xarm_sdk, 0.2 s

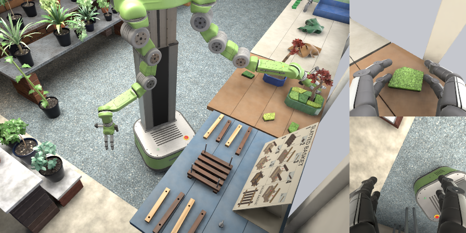R 120 -438 544, 0 0 -100, -86 51 0, 126, tips 18 -74 147, 18 74 147, -18 74 147, -18 -74 147. L 545 820 852, 32 81 -50, 93 -37 -1, 68, tips 18 43 147, 18 -41 146, -18 -44 147, -18 44 147. Base. Camera 1184 -570 1854, -59 33 -73, 47 88 2
right.set_servo_cartesian([120.1, -438.5, 543.6, -179.9, -0.1, -120.4])
right.set_gripper_position(850)
right.move_thumb(18.4, -73.9, 146.7)
right.move_index(18.4, 73.7, 146.7)
right.move_middle(-18.4, 73.7, 146.7)
right.move_ring(-18.4, -73.7, 146.7)
left.set_servo_cartesian([544.7, 819.6, 852.3, -179.3, -60.1, 67.7])
left.set_gripper_position(458)
left.move_thumb(18.3, 42.8, 146.8)
left.move_index(18.4, -41.2, 146.4)
left.move_middle(-18.4, -43.7, 146.8)
left.move_ring(-18.4, 44.3, 146.8)
base.move(0.0, 0.0, 0.0)

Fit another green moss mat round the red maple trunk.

right.set_servo_cartesian([120.0, -438.5, 543.5, -179.9, -0.1, -120.4])
right.move_thumb(18.4, -73.8, 146.7)
right.move_index(18.4, 73.6, 146.7)
right.move_middle(-18.4, 73.6, 146.7)
right.move_ring(-18.4, -73.6, 146.7)
left.set_servo_cartesian([544.8, 819.6, 852.3, -179.3, -60.1, 67.7])
left.set_gripper_position(350)
left.move_thumb(18.3, 35.8, 145.8)
left.move_index(18.4, -29.2, 145.4)
left.move_middle(-18.4, -29.7, 145.8)
left.move_ring(-18.4, 30.3, 145.8)
base.move(0.0, 0.1, 0.0)
